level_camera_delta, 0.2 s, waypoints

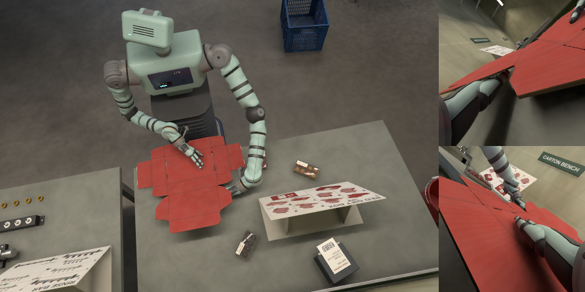R -242 1336 577, 34 92 -19, 51 -35 -79, 29, tips 46 87 63, 23 123 77, 4 134 78. L -102 1319 351, -37 91 -20, 76 42 49, 25, tips 47 -87 63, 23 -121 81, 3 -129 86. Base. Camera 2096, -8 90 43, 100 9 0

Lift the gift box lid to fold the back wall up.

R499505501502500502485t500500500i499495506m497489514 L496481502496511503499t500500500i500500500m500501500 B500500500
